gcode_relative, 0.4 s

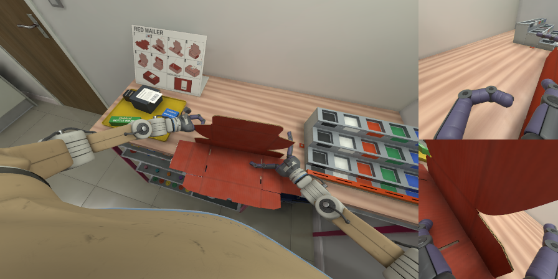R 484 -121 932, 70 69 -17, 69 -59 42, 126, tips 0 -100 127, 0 102 129. L 527 163 962, 66 -68 -33, -71 -70 1, 59, tips 0 98 130, 0 22 97. Base. Head 17 57. Camera 78 22 1529, 52 16 -84, 29 -96 0

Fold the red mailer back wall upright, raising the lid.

T1 G91 G1 X10.5 Y21.1 Z-1.5 A-5.2 B3.7 C10.9 S126.1
T1 M100 (thumb) 0.0 -1.4 -1.8
T2 G91 G1 X20.4 Y0.9 Z-3.3 A-1.9 B4.7 C1.0 S51.8
T2 M100 (thumb) 0.0 -5.4 5.1
